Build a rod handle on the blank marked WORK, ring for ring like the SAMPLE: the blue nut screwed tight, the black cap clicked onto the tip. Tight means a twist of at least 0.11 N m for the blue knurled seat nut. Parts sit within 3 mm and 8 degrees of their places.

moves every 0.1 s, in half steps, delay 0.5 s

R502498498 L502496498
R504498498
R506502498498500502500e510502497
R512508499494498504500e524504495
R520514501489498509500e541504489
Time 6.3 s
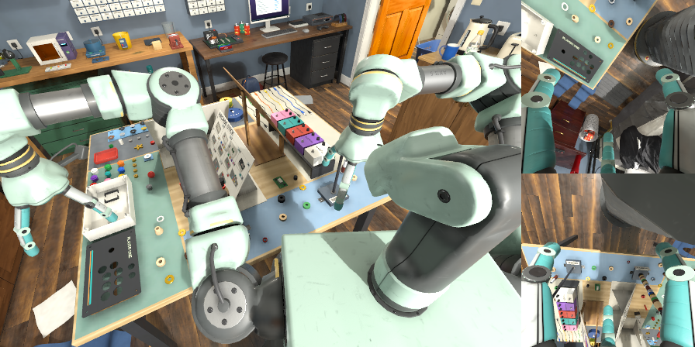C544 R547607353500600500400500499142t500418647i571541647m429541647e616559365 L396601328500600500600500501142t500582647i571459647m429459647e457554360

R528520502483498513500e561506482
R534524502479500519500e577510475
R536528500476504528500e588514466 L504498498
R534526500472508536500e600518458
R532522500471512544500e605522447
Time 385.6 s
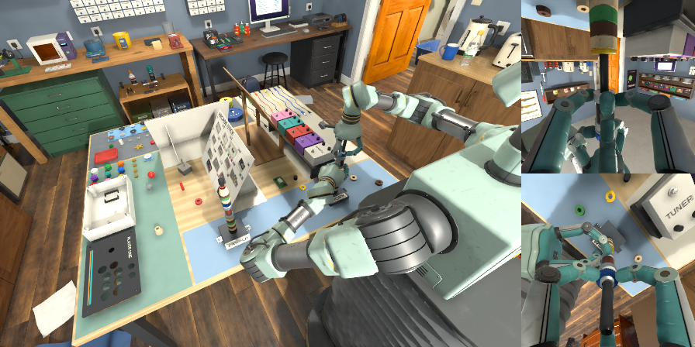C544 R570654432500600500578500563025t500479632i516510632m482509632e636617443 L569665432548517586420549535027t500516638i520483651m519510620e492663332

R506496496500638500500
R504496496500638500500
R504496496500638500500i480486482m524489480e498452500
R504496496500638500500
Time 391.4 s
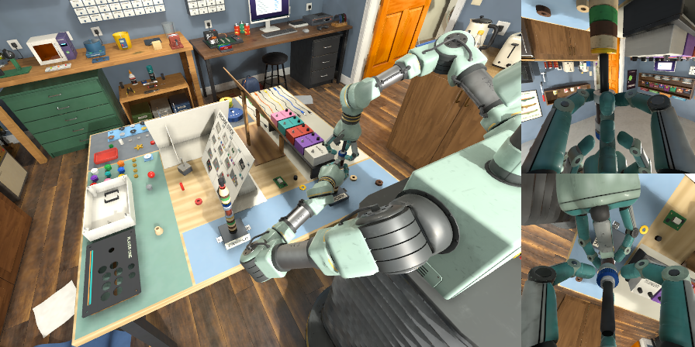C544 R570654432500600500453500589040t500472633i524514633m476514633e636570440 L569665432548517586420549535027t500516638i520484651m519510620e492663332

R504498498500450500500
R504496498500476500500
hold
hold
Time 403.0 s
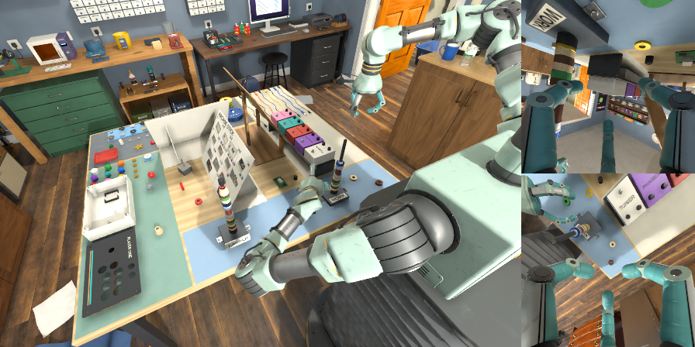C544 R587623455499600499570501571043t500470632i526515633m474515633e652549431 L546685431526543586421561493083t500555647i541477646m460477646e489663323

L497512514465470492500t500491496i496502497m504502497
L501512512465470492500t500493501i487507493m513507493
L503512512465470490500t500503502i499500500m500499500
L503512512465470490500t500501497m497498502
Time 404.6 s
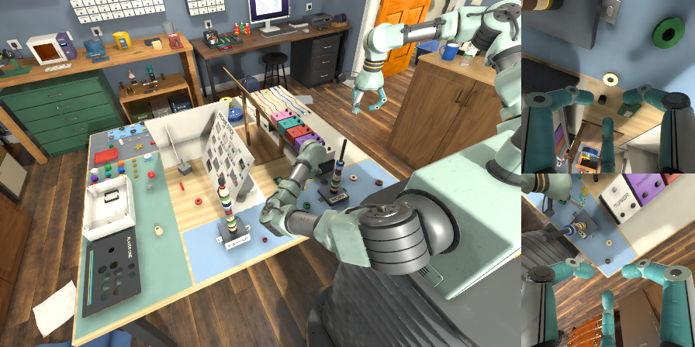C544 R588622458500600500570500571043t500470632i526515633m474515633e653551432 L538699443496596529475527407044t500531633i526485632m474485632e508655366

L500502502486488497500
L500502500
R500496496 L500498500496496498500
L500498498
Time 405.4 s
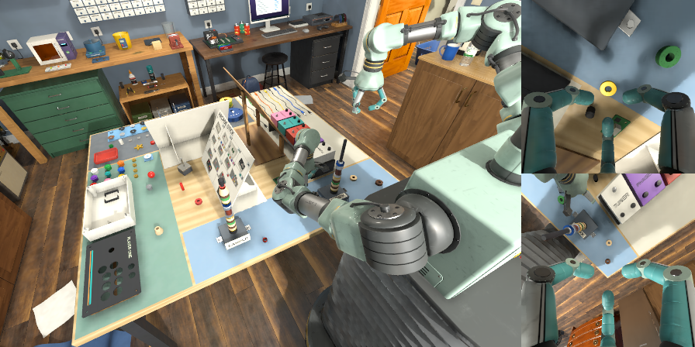C544 R588622458500600500570500571043t500470632i526515633m474515633e653551432 L538703445499600501500501400044t500531633i526485632m474485632e517648377

hold
hold
L498496494
R498498498
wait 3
L502516500
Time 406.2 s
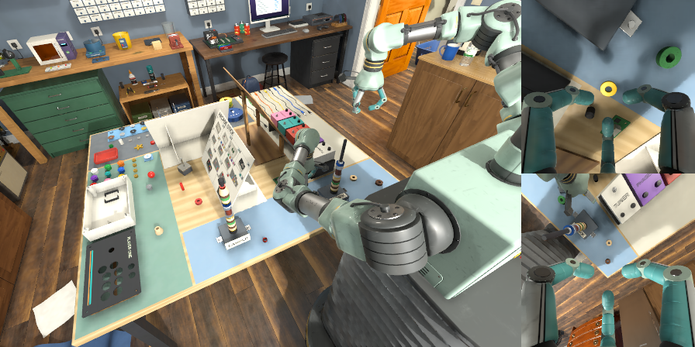C544 R588622458500600500570500571043t500470632i526515633m474515633e653551432 L538703445500600500501500400044t500531633i526485632m474485632e517648377

L502536500
L502550500
L500548500500500500500
L500540498
L500528498
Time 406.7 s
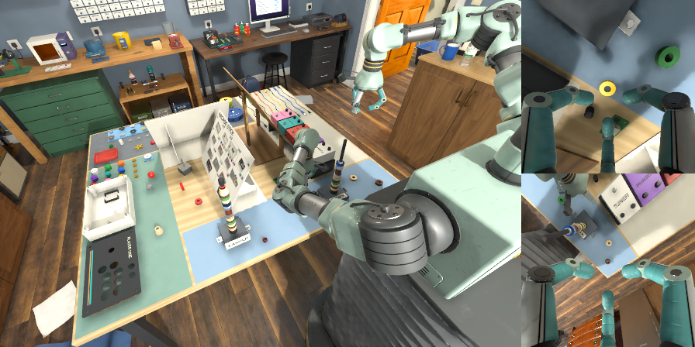C544 R588622458500600500570500571043t500470632i526515633m474515633e653551432 L538703445500600500501500400044t500531633i526485632m474485632e516648377

L500514496
hold
hold
hold
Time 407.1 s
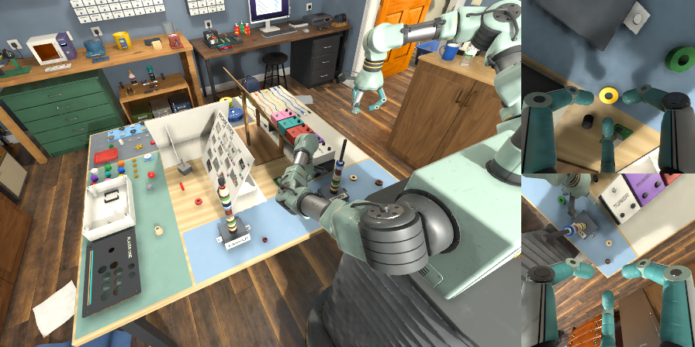C544 R588622458500600500570500571043t500470632i526515633m474515633e653551432 L538711445500600500501500400044t500531633i526485632m474485632e520651377

Lt500498499i497502500m503502500
Lt500497499i496503500m504503500
Lt500496500
Lt500495500i496502500m504503500
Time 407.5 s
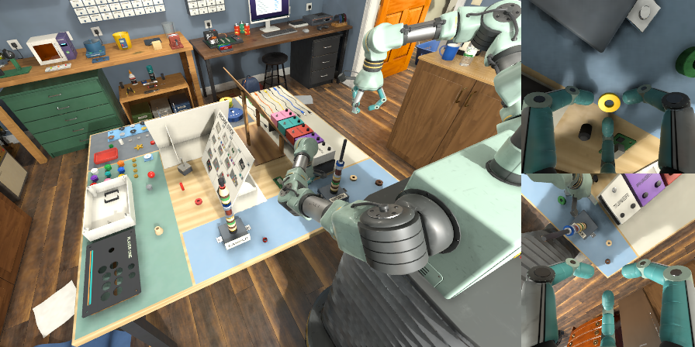C544 R588622458500600500570500571043t500470632i526515633m474515633e653551432 L538714445500600500501500400044t500531633i526485632m474485632e521651377

Lt500496500i496502500m504502500
Lt500496500i496502500m504502500
Lt500497500i496502500m504502500
Lt500497500i496502500m504502500
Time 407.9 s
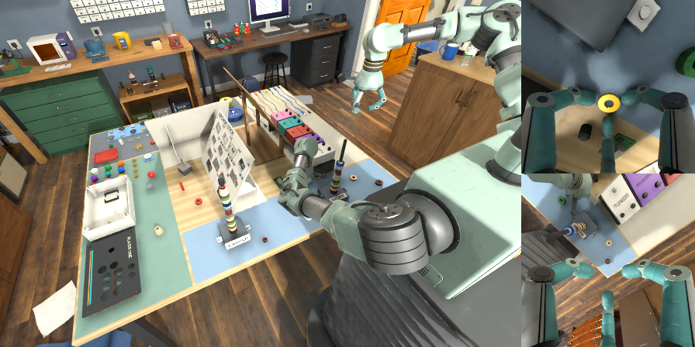C544 R588622458500600500570500571043t500470632i526515633m474515633e653551432 L538714445500600500501500400037t500528632i522487632m478487632e521651377

Lt500502500i501500500m504502500
Lt500500499i499501499m501500499
Lt500498499i496503498m503502498
Lt500496499i495503498m503502498
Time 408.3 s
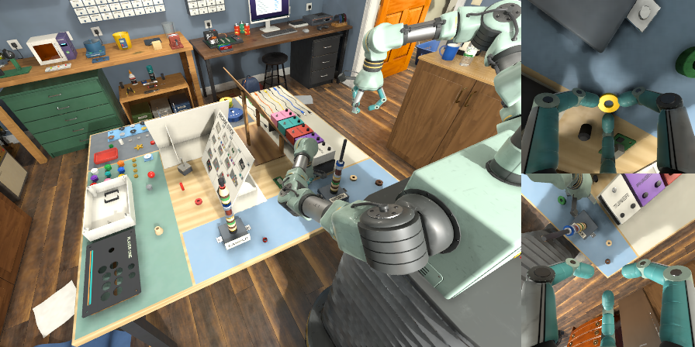C544 R588622458500600500570500571043t500470632i526515633m474515633e653551432 L538714445500600500501500400027t500523632i518489632m482490632e521651377

Lm503502498
hold
Lt500496498i495503497m504503497
Li494504497m505503497
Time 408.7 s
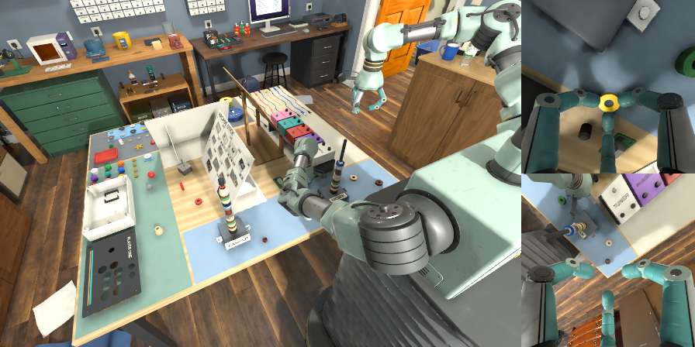C544 R588622458500600500570500571043t500470632i526515633m474515633e653551432 L538714445500600500501500400026t500523632i518490632m484491632e521651377

Lt500495498i493504496
Lt500495497m506504496
Rt500508502i493496503m507496503
Rt500511506i494497503m506497503
Rt500516501i496498504m504498504
Rt500522490i501501504m499500504
Rt500523488i503502504m497501504
Rt500521486i504502504m496502504
Rt500519484i504502504m496503504
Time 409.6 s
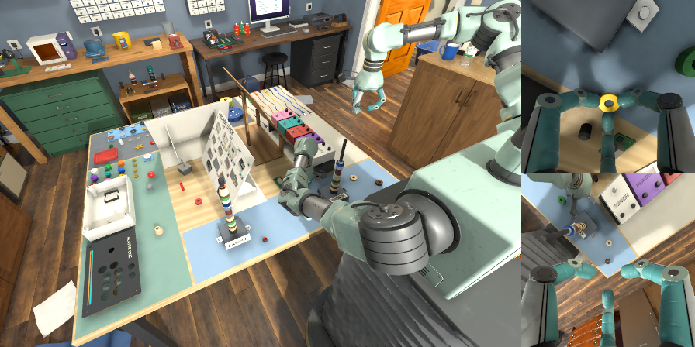C544 R588622458500600500570500571036t500475634i523513635m477513635e653551432 L538714445500600500501500400025t500523632i518490632m484491632e521651377

Rt500517483i504502504m496503504
Rt500515484i504502504m496503504
Rt500512487i505503504m495502504
hold
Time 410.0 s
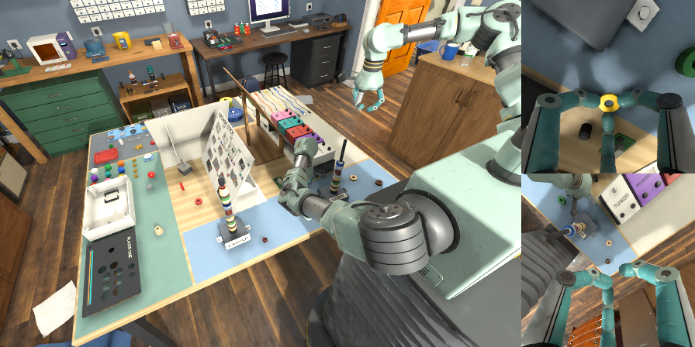C544 R588622458500600500570500571023t500504624i524514640m476513640e653551432 L538714445500600500501500400025t500523632i517490632m484491632e521651377

Rt500503497
Rt500501500
Rt500501502
Rt500497511
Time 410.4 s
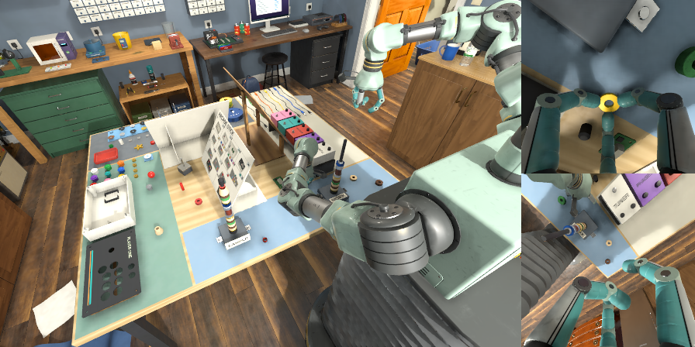C544 R588622458500600500570500571046t500525604i529517645m471517645e653551432 L538714445500600500501500400025t500523632i517490632m484491632e521651377

Rt500484527
Rt500481528
Rt500483518
Rt500481514
Rt500480511
Rt500483507
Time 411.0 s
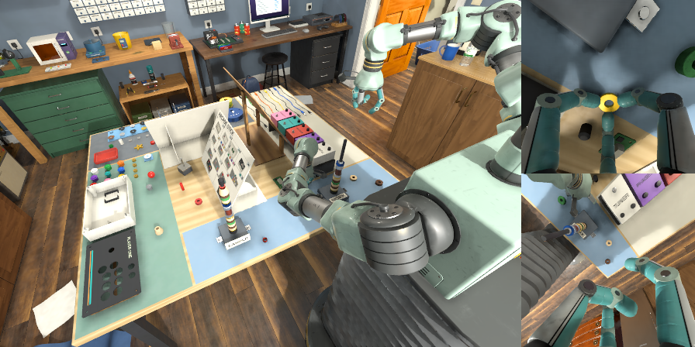C544 R588622458500600500570500571050t500526608i531518647m469518647e653551432 L538714445500600500501500400025t500523632i517490632m484491632e521651377

Rt500488502
Rt500488501
Rt500486501
Rt500474506
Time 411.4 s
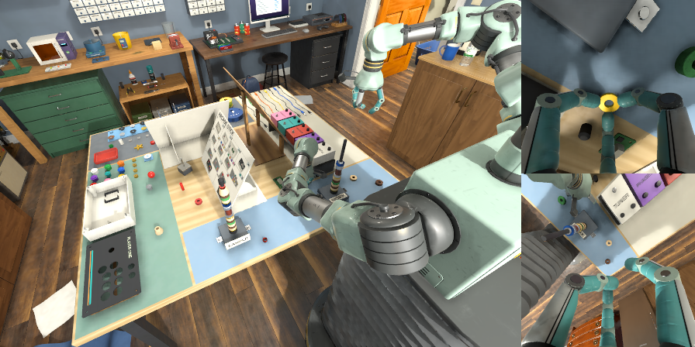C544 R588622458500600500570500571033t500501637i531518647m469518647e653551432 L538714445500600500501500400025t500523632i517490632m484491632e521651377

Rt500473505
Rt500477503
hold
Rm508496500
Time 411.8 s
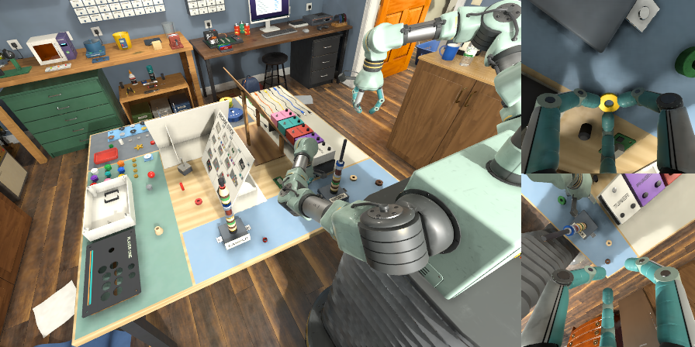C544 R588622458500600500570500571043t500483642i531518647m469518647e653551432 L538714445500600500501500400025t500523632i517490632m484491632e521651377

Rm508496503
Rm518490494
Rm518490493
Rm517490492
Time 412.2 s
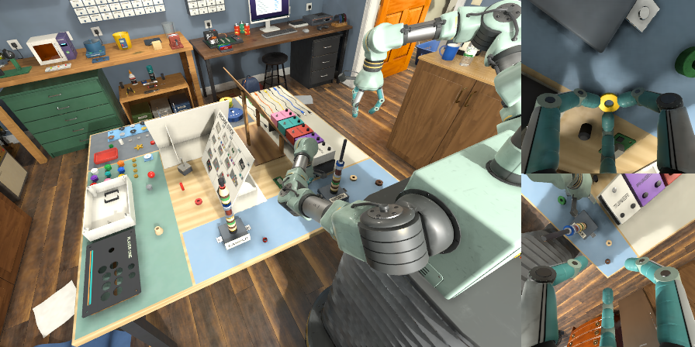C544 R588622458500600500570500571062t500455647i531518647m469518647e653551432 L538714445500600500501500400025t500523632i517490632m484491632e521651377

Rm516491490
Rm515491489
Rm514492488
Rm513493487
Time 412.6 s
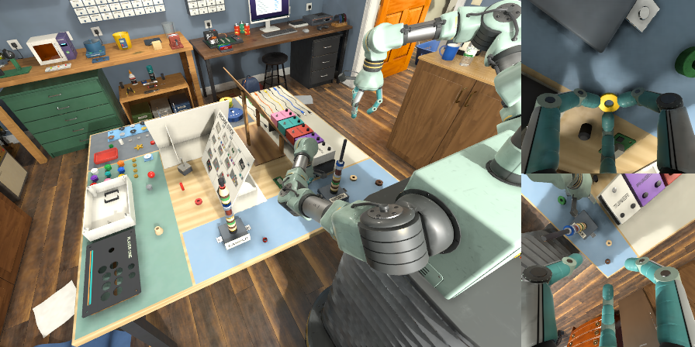C544 R588622458500600500570500571055t500450647i531518647m482510645e653551432 L538714445500600500501500400025t500523632i517490632m484491632e521651377

Rm512493486
Rm511494485
Rm507496487
Rm504498490 Li493505495m506503497
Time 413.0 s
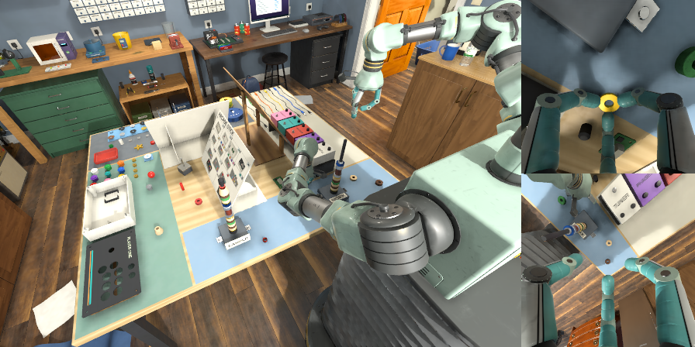C544 R588622458500600500570500571043t500450647i531518647m502499633e653551432 L538714445500600500501500400025t500523632i517490632m484491632e521651377

Rm502499492
R502498498t500503498m501499492 L500494498
R514498503t500505498m500500493 L500476496
R531498510t500504498m500500493 L500454496i494504497m504502498
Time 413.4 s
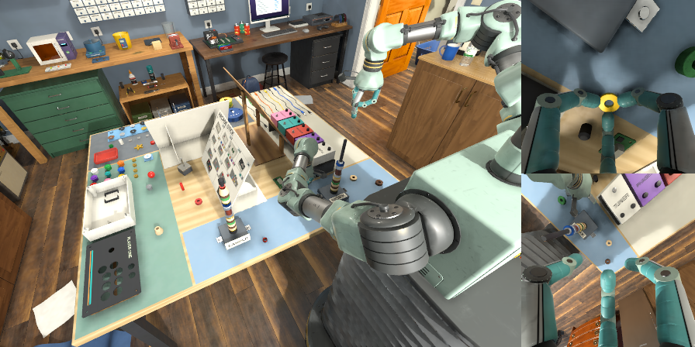C544 R588622458500600500570500571053t500450647i531518647m515491618e653551432 L538714445500600500501500400025t500523632i517490632m484491632e521651377

R549496519t500504498m499500493 L498424494t500496498i495503497m503502498
R562496524t500503498m499501494 L495404490
R566496526t500503498 L493384484
R564498524t500502498e547524509 L489370481i494504497m504503498
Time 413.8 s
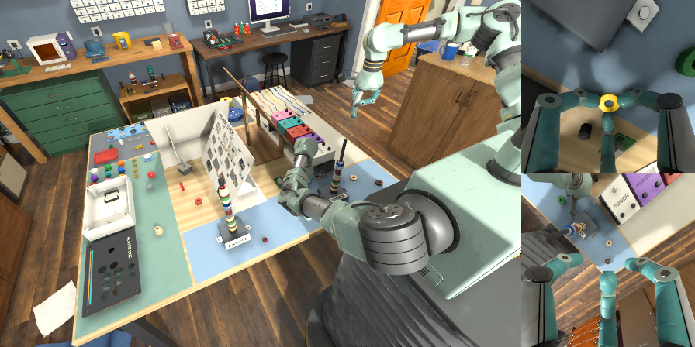C544 R588622458500600500570500571056t500451647i531518647m519489606e653551432 L538714445500600500501500400025t500523632i518490632m484491632e521651377

R553498521t500503498m500500499e541530511 L487362477t500495498i493504496m505503497
R541498515t500503498e531530512 L485358477t500495497i493505495
R525498508 L485358477m506503496
L487356477
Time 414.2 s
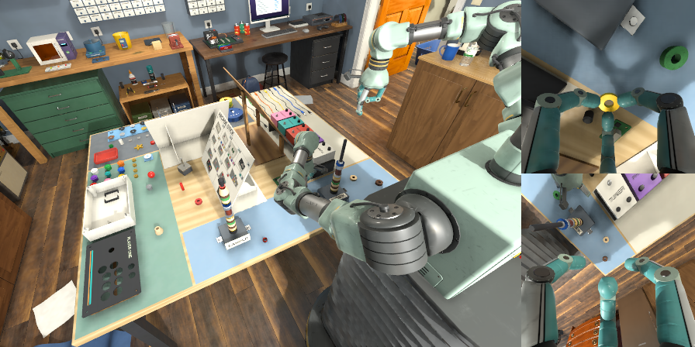C544 R596622462500600500570501571051t500457643i531518647m518490596e662552432 L537702445500600500501500400025t500523632i517490632m484490632e515646377

L491356477
L497354478498498498500e471380514
L513358485e489384517
L534362492e510376525
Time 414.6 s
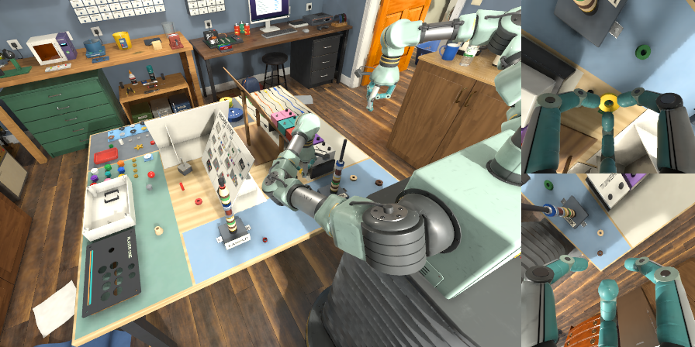C544 R605622466499600500570501571049t500460641i531518647m518490595e668555433 L535682442500600501501501400025t500523632i517490632m484490632e507637378

Re492504504 L560374500e528376530
L582388503
R502498498 L604414498
L615438487
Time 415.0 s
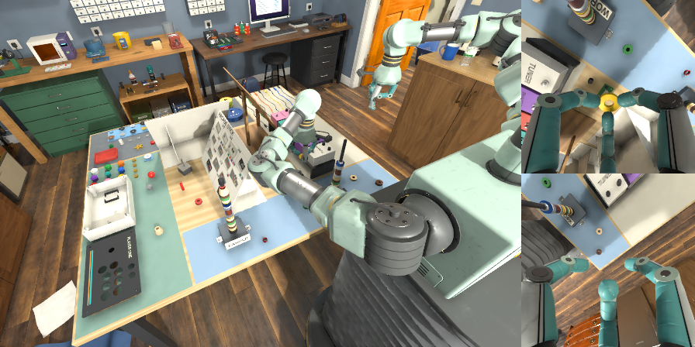C544 R606622467500600500570501571048t500461640i531518647m518490595e669556434 L534654438500600500501500400025t500523632i518490632m484490632e498612380

L615466477
L604486471e554484527
L578500473
L555504479
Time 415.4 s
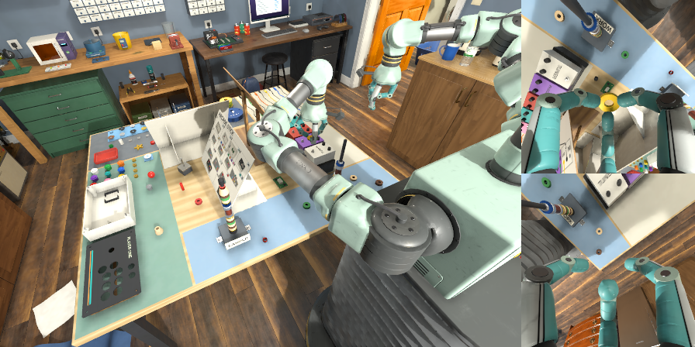C544 R606622467500600500570500571048t500461640i531518647m518490595e669556434 L544634438500600500501500400025t500523632i518490632m484490632e504592385

L531502486
L519500489
hold
L504498494
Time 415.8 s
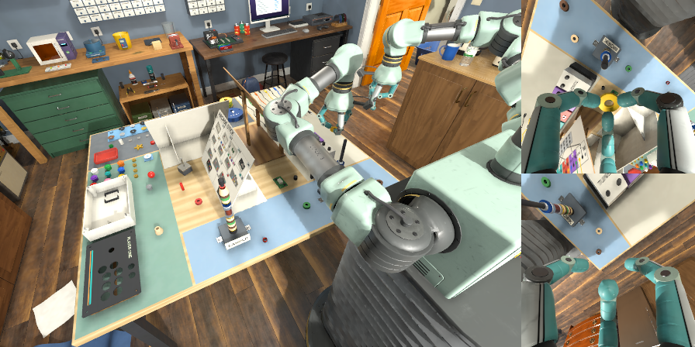C544 R607622467500600500570501571048t500461640i531518647m518490595e669556434 L564628435500600500501500400025t500523632i518490632m484490632e514586390

hold
hold
hold
Re496512506
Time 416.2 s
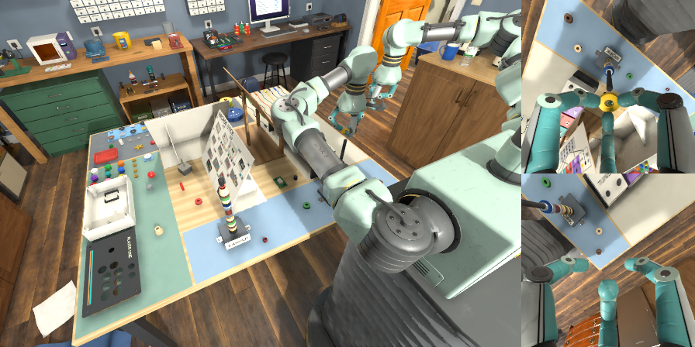C544 R606622467500600500570501571048t500461640i531518647m518490595e669556434 L570629433500600500501500400025t500523632i518490632m484490632e516586391

Re501528514
Re503542520
Re503550524
Re501554524 L500498498
Re499552522
Re499552520
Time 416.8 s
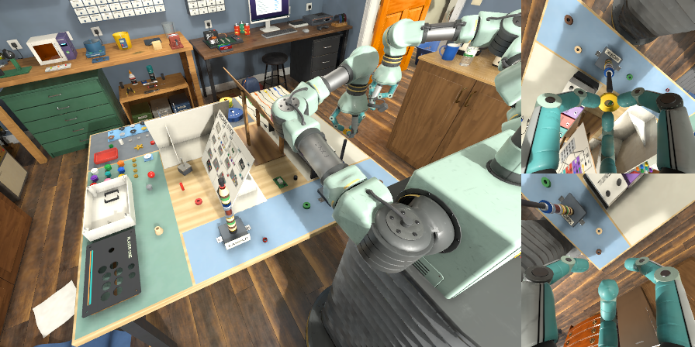C544 R606622467500600500570500571048t500461640i531518647m518490595e669558434 L570629433500600500501500400025t500523632i518490632m484490632e516586391

Re495542516
hold
hold
hold
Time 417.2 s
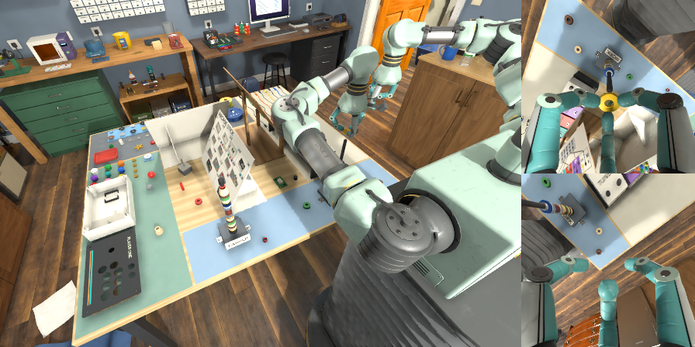C544 R606622467500600500570501571048t500461640i531518647m518490595e671566438 L570629433500600500501500400025t500523632i518490632m484490632e516586391

Li492504495m505504497
R500504500504494498500
R502512502510488497500
R504524506516480495500 Li494503496m504503497
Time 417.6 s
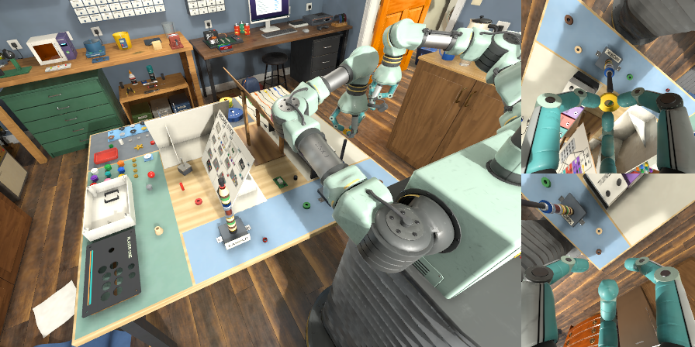C544 R606622467500600500570501571048t500461640i531518647m518490595e671571439 L570629433500600500501500400025t500523632i518490632m484490632e516586391

R504530508520476495500 Lt500496498i495503497m503503498
R507538512526470492500
R507544514528466492500
R509546515529464490500
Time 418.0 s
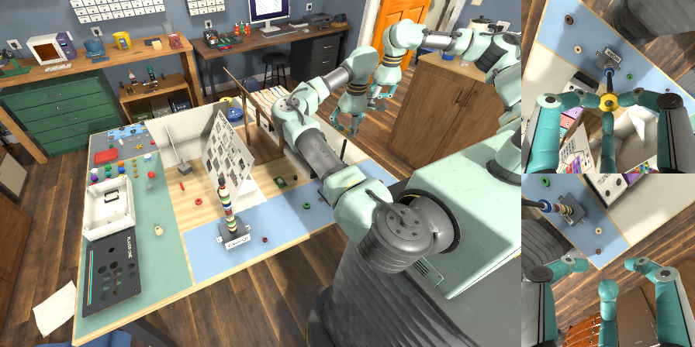C544 R606623467500600501569499572048t500461640i531518647m518490595e671571439 L570629433500600500501500400025t500523632i517490632m484491632e516586391

R509548515529464490500
R509548515529464490500e520558507
R509548515532462492500
R511548515532462492500
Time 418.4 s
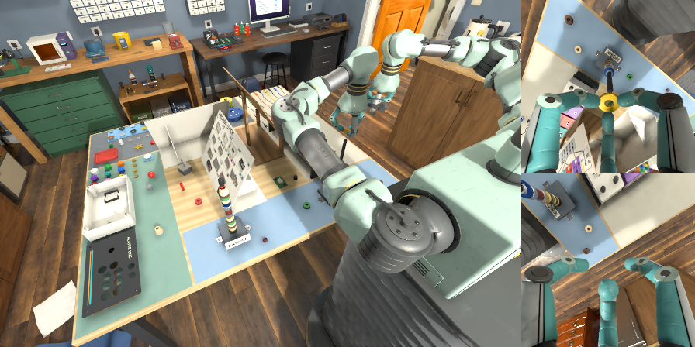C544 R608629469503599513557488581048t500461640i531518647m518490595e673575440 L570629433500600500501500400025t500523632i517490632m484491632e516586391

R511548515532462492500
R511548515529464490500
R509548513529464490500
R507546512529464490500
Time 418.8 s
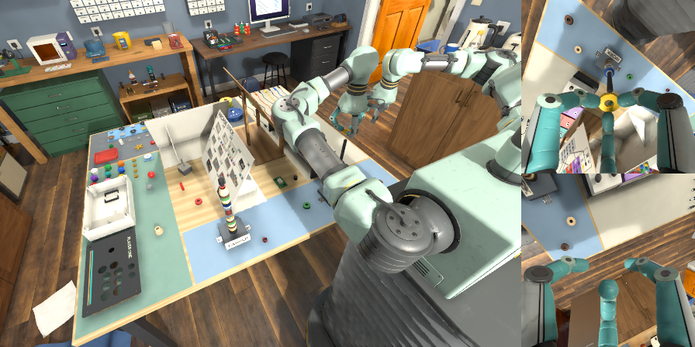C544 R609637473503595531538470588048t500461640i531518647m518490595e676582441 L570629433500600500501500400025t500523632i517490632m484491632e516586391

R504544506530464492500
R502540498530464492500
R497536490532462492500
R493532480531462490500
